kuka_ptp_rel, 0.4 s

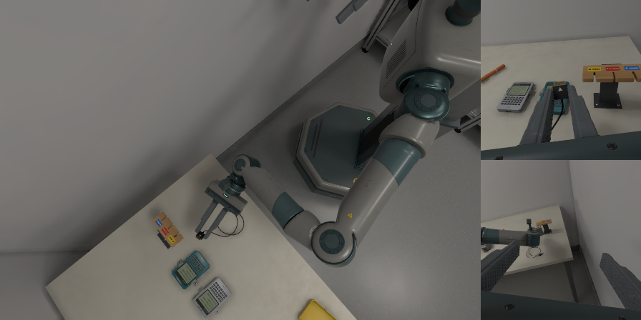R joints 160 30 -112 144 57 -28 -56, 395 69 496, 53 73 -44, 67 -67 -31, 128. L joints 79 73 -100 108 -164 97 114, 579 699 137, 33 86 -38, 93 -36 0, 23. Torso joints 654. Camera 434 702 1121, 9 -26 -96, -96 -27 -2

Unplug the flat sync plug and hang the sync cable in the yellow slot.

R: PTP_REL {A1 0.48, A2 -0.11, A3 -0.07, A4 -0.18, A5 0.50, A6 0.32, A7 -0.19}
L: PTP_REL {A1 6.59, A2 -1.75, A3 -8.23, A4 -0.31, A5 0.74, A6 1.08, A7 3.18}
L: GRIP(0.0)
SET_torso({t1 -1.7})
